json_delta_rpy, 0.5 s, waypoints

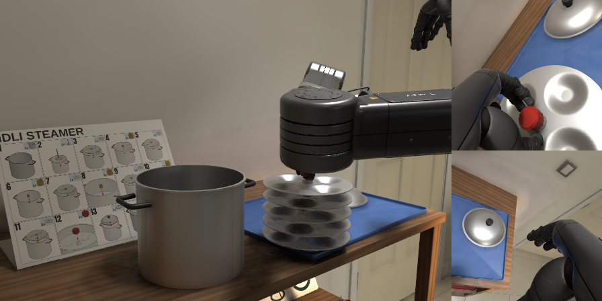R 435 41 460, 0 0 -100, 100 0 0, 96, tips 15 -12 123, 21 106 124, 4 106 125, -13 107 122, -28 104 102. L 442 357 180, -1 0 -100, -99 14 1, 38, tips 14 -20 124, 24 -73 125, 6 -73 126, -10 -40 66, -22 -39 59. Base. Camera -410 842 403, 93 -32 -18, -33 -95 0

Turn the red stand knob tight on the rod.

{"right": {"position": {"x": 0.8, "y": -0.3, "z": -0.2}}, "left": {"position": {"x": 1.1, "y": 0.3, "z": 0.7}, "rotation": {"roll": -0.1, "pitch": -0.1, "yaw": 54.3}, "grip": 0.31, "thumb": {"thumb_x": 1.0, "thumb_y": -4.0, "thumb_z": 0.0}, "index": {"index_x": 0.0, "index_y": 4.0, "index_z": 0.0}, "middle": {"middle_x": 0.0, "middle_y": 5.0, "middle_z": 0.0}, "ring": {"ring_x": 0.0, "ring_y": -0.1, "ring_z": 0.2}, "little": {"little_x": 0.2, "little_y": 0.0, "little_z": 0.0}}}
